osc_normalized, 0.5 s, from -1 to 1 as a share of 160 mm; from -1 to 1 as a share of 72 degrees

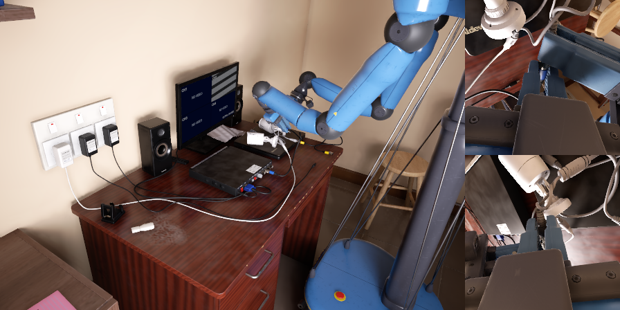R 522 -36 125, 23 55 -80, -20 -78 -59, 12. L 484 -18 125, -31 -52 -80, -20 -79 59, 11. Base. Camera -55 1230 708, 48 -74 -48, -83 -56 3

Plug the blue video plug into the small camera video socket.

[-0.011, -0.023, 0.033, 0.003, -0.007, -0.002, 0.50, 0.022, -0.009, -0.003, 0.000, 0.000, 0.000, 1.00, 0.000, 0.000, 0.000]
